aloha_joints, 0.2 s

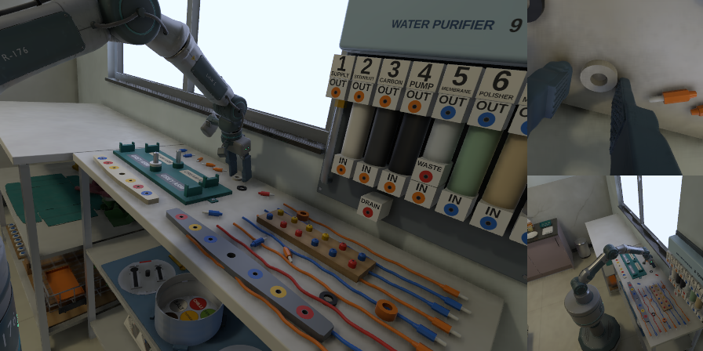R joints -27 55 68 9 36 -4, 717 382 858, 28 25 -93, -45 89 10, 44. Torso joints 134. Base. Camera 292 -493 1197, 50 80 -33, 87 -48 15
[-0.479, 0.957, 1.188, 0.157, 0.621, -0.077, 0.49, 0.134, 0.000, 0.000, 0.000]

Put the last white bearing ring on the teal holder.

[-0.479, 0.959, 1.191, 0.157, 0.618, -0.077, 0.49, 0.134, 0.000, 0.000, 0.000]
